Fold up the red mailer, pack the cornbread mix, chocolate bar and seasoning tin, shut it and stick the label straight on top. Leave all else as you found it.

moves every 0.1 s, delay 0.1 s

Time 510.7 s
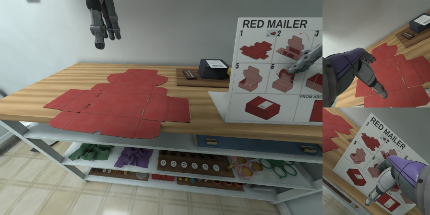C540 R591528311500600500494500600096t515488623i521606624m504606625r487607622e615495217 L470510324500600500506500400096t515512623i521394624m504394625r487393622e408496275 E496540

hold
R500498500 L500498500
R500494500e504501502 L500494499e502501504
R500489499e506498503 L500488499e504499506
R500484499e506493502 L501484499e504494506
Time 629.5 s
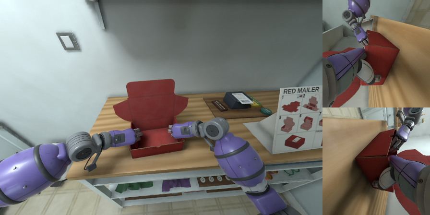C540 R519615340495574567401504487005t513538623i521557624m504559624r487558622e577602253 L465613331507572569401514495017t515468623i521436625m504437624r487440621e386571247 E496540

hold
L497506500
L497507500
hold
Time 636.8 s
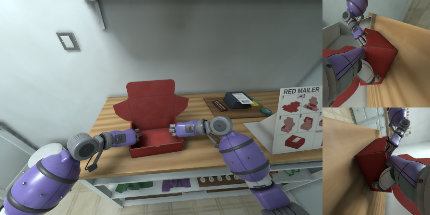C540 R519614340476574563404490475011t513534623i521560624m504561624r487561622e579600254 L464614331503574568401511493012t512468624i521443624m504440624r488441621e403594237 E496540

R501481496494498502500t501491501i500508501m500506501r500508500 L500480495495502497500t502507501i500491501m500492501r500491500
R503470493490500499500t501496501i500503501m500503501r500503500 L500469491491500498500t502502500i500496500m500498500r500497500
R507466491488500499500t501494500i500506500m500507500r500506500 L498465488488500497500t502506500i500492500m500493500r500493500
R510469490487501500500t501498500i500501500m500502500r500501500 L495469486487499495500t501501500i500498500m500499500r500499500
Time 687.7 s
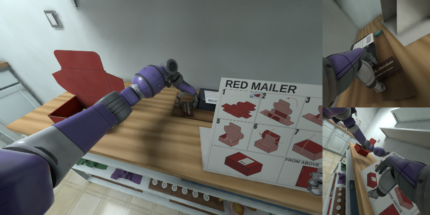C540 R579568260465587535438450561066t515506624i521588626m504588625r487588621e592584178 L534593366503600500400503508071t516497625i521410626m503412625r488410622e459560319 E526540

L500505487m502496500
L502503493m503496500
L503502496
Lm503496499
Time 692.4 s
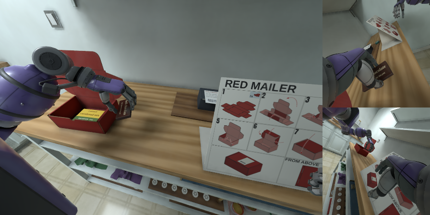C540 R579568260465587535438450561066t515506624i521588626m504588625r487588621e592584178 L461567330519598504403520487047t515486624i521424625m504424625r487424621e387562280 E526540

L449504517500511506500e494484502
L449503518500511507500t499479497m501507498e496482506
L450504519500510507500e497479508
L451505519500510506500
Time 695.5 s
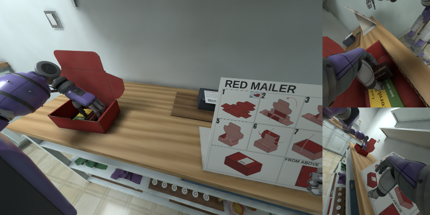C540 R579568260465587535438450561066t515506624i521588626m504588625r487588621e591584178 L418590345503600500401503517064t514494624i521416625m504415625r487414622e386555282 E526540

L500485500t501504500
L500470500t500498500m500499500
L502460499i500499500m500498500r500499500
L509459494500498498500t499497500
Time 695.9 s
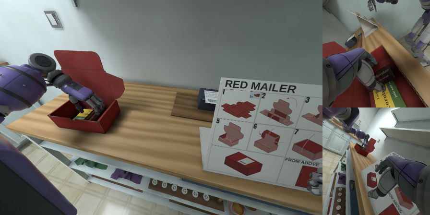C540 R579568260465587535438450561066t515506624i521588626m504588625r487588621e591584178 L418581344503600500401503517070t516497624i521413625m504413625r487412622e385553283 E526540

L519466487499495496500t499500500i500498500m500498500r500498500
L530480479499492494500e500519490
L537489474499490493500t500501500i500498500m500498500r500498500
L540493471499489493500
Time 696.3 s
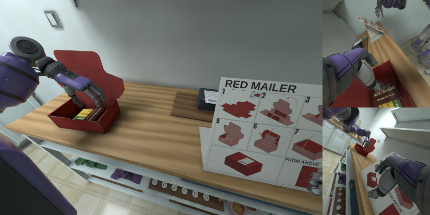C540 R579568260465587535438450561066t515506624i521588626m504588625r487588621e592584178 L428568338509600500401509508071t515496624i521411625m504411625r487410622e385554281 E526540

L540493473500490492500t500501500i500498500m500498500r500498500
L537494475500491492500
L527496481499493494500t500501500
L515498489
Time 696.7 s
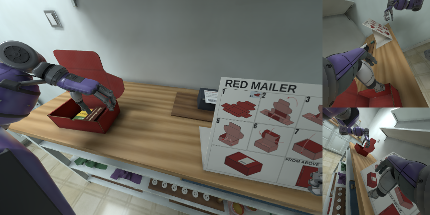C540 R579568260465587535438450561066t515506624i521588626m504588625r487588621e592584178 L444565327519598502402519494073t515497624i521409625m504409625r487408622e387566275 E526540

hold
L501500500500500499500
hold
hold
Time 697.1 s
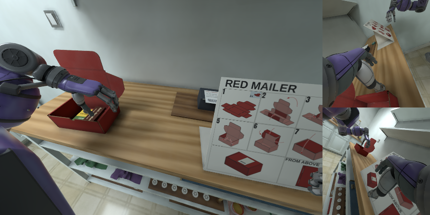C540 R579568260465587535438450561066t515506624i521588626m504588625r487588621e592584178 L446565325521598502403521492074t515497624i521409625m504409625r487408622e388568274 E526540

hold
B501499498
B505494488
B511486472
B517478456
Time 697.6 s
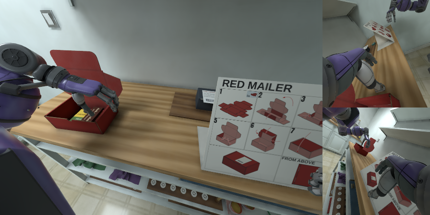C540 R579567260465587535438450561066t515506624i521588626m504588625r487588621e592584179 L447565325521598502403521492074t515497624i521409625m504409625r487408622e387568273 E526540

B522471443
B524468438
L500500500 B525467435
B524467436
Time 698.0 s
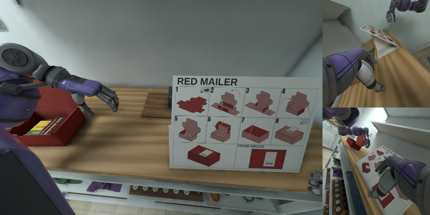C540 R579568260465587535438450561066t515506624i521588626m504588625r487588621e590584180 L446565325521598502403521492074t515497624i521409625m504409625r487408622e384568271 E526540

B521472445
B516478456
B511485469
B505493486
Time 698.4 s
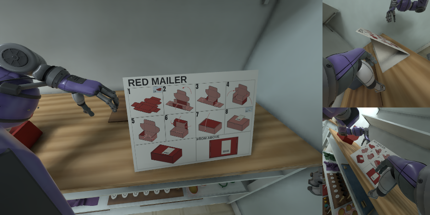C540 R579568260465587535438450561066t515506624i521588626m504588625r487588621e590584179 L446565325520598502402520492074t515497624i521409625m504409625r487408622e385568273 E526540

hold
hold
hold
hold
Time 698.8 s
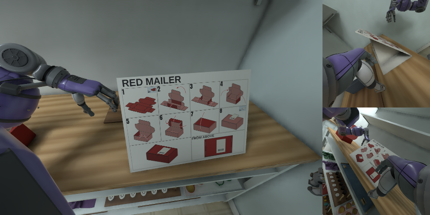C540 R579568260465587535438450561066t515506624i521588626m504588625r487588621e592584178 L446565325521598502403521492074t515497624i521409625m504409625r487408622e388568274 E526540

hold
hold
hold
L506500517500503498500t500501500
L513500534500506497500i500499500m500499500r500499500
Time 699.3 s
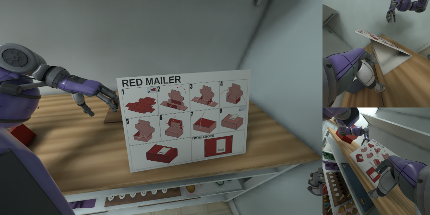C540 R579568260465587535438450561066t515506624i521588626m504588625r487588621e592584178 L446565325521598502403521492074t515497624i521409625m504409625r487408622e388568274 E526540

L516500542500507496500
L516500542500507496500t500501500e498455528
L514500537500506496500t500501500i500499500m500499500r500499500e501457525
L510501530501504497500e508479522
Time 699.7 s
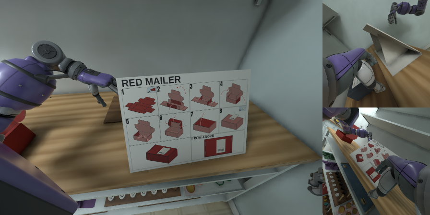C540 R579568260465587535438450561066t515506624i521588626m504588625r487588621e592584178 L453565340526597498403526501075t515498624i521408625m504408625r487407622e387554285 E526540

L510501526501503497500e518505524
L512501525501504497500t500501500e527520527
L520501528501505497500e537522533
L531502530501506498500
